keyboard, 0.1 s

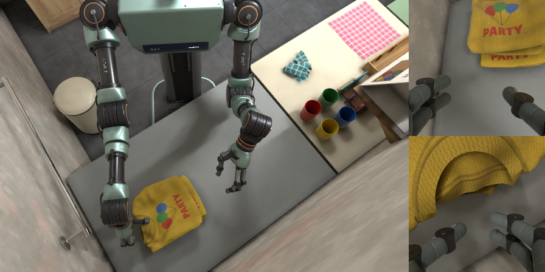R -255 1123 34, -4 98 -20, 14 -20 -97, 26, tips 0 -20 144, 12 22 146, -12 22 146. L 79 1010 195, -36 73 -58, -49 38 78, 60, tips 0 39 145, 12 -38 147, -12 -38 147. Base. Camera 1197, 1 94 33, 100 -1 0

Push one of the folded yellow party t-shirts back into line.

R> f3 s1 x6 thumb 0 8 -2 index 0 -7 -2 middle 0 -8 -2
